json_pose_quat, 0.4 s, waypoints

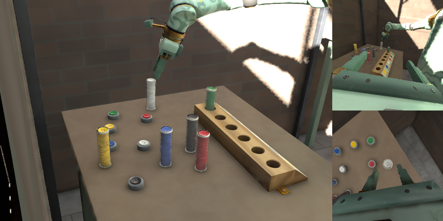R 488 -542 139, 33 -16 -93, -45 -90 0, 52. L 332 126 270, 14 -99 -7, -99 -13 -10, 110. Base. Camera 988 420 562, -43 -77 -46, -88 48 2
{"right": {"position": [0.488, -0.542, 0.139], "rotation": [0.042, 0.956, -0.225, 0.184], "gripper": 0.052}, "left": {"position": [0.332, 0.126, 0.270], "rotation": [0.420, 0.527, -0.508, 0.537], "gripper": 0.110}, "base": [0.000, 0.000, 0.000]}

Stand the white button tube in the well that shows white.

{"right": {"position": [0.510, -0.557, 0.081], "rotation": [0.044, 0.955, -0.226, 0.186]}, "left": {"position": [0.333, 0.126, 0.269]}}
